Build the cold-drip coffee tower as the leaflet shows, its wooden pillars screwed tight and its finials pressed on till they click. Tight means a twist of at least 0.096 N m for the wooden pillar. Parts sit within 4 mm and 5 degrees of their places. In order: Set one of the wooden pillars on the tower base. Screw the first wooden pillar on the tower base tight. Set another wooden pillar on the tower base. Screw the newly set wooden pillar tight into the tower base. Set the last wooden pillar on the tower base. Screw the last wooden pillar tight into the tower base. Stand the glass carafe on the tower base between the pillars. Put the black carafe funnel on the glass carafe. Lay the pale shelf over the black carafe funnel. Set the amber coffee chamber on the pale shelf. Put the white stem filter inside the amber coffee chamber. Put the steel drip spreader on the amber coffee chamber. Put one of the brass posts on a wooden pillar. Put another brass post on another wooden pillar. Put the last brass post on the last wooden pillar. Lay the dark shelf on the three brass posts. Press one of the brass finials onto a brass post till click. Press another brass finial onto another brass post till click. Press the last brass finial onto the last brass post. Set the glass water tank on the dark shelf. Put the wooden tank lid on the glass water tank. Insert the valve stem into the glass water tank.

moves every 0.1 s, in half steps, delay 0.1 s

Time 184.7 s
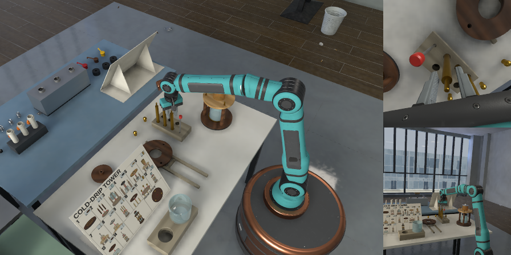C549 R479799532500600500409500458034

R503518501
R503512501
hold
R502498499
R502496499500500500474
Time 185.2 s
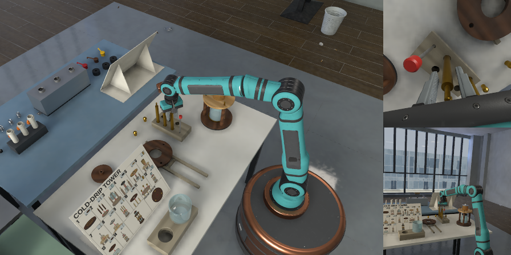C549 R479802532500600500409500458034

hold
hold
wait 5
R504496502
hold
hold
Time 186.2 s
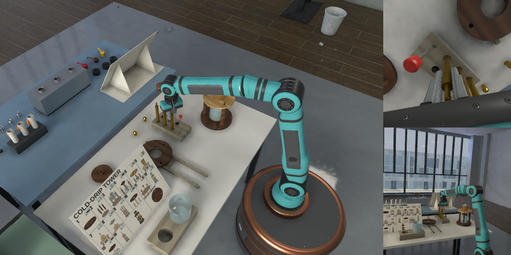C549 R479802532500600500409500458017

hold
R502472499
R502446499
R503418501
R507402503
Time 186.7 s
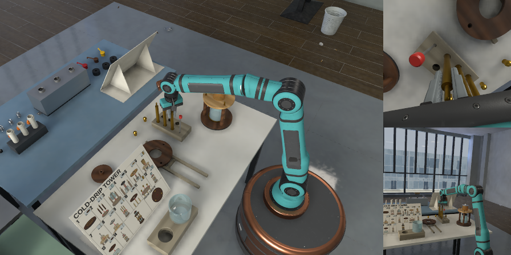C549 R479795532500600500409500458017

R513386508
R524376515
R540374521
R556376531
R570384538
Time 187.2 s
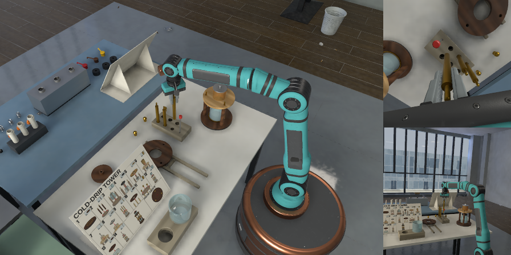C549 R485769536499600500409500458017

R579394544
R588404550
R594412553
R599422557
R603428559
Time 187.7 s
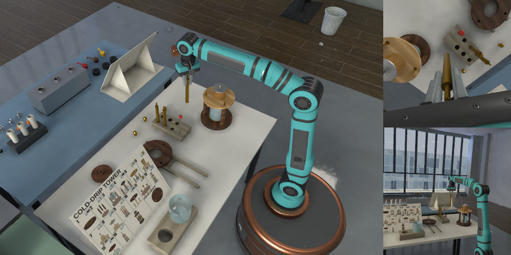C549 R503748547499600500409499457017

R606436560
R610440562
R613446563
R614452564
R615460566
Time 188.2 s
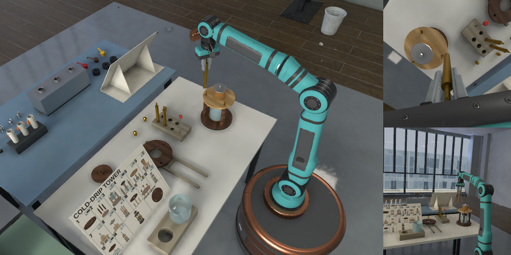C549 R527736561499600500409499457017

R616472565
R616494565
R610520562
R588552550
R561572534
